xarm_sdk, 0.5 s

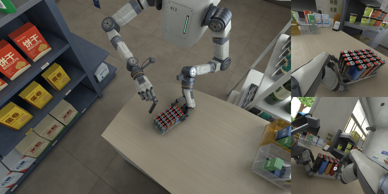R 472 101 89, 24 67 -70, 51 53 68, 10, tips 13 29 125, 15 64 125, 7 44 68, -10 41 61, -21 40 55. L 437 222 15, 66 -23 -72, -34 -94 0, 52, tips 15 -2 125, 15 -91 126, 6 -45 62, -10 -43 56, -22 -42 51. Camera 801 283 833, -38 -28 -88, -55 83 -2
right.set_servo_cartesian([471.6, 100.8, 88.9, 135.8, -12.5, 148.0])
right.set_gripper_position(84)
right.move_thumb(13.2, 29.1, 124.5)
right.move_index(15.2, 63.6, 125.3)
right.move_middle(6.7, 43.6, 68.1)
right.move_ring(-10.1, 41.4, 60.5)
right.move_little(-21.1, 40.0, 55.0)
left.set_servo_cartesian([436.6, 222.4, 14.7, -179.7, -44.2, -20.0])
left.set_gripper_position(457)
left.move_thumb(15.1, -1.6, 124.7)
left.move_index(15.2, -91.2, 125.5)
left.move_middle(6.1, -45.3, 62.5)
left.move_ring(-10.4, -43.1, 55.8)
left.move_little(-21.8, -41.7, 50.6)

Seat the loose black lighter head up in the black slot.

right.set_servo_cartesian([457.1, 107.5, 103.2, 129.8, -36.4, 139.3])
right.set_gripper_position(0)
right.move_thumb(13.5, 34.7, 123.4)
right.move_index(16.1, 58.2, 124.4)
right.move_middle(6.6, 43.6, 68.3)
right.move_ring(-10.2, 41.6, 60.4)
right.move_little(-21.0, 40.0, 54.9)
left.set_servo_cartesian([436.7, 222.2, 14.6, -179.6, -44.2, -20.1])
left.set_gripper_position(322)
left.move_thumb(15.3, -16.6, 125.3)
left.move_index(16.1, -75.2, 126.0)
left.move_middle(6.2, -44.6, 63.3)
left.move_ring(-10.6, -43.4, 55.6)
left.move_little(-21.2, -40.8, 51.3)
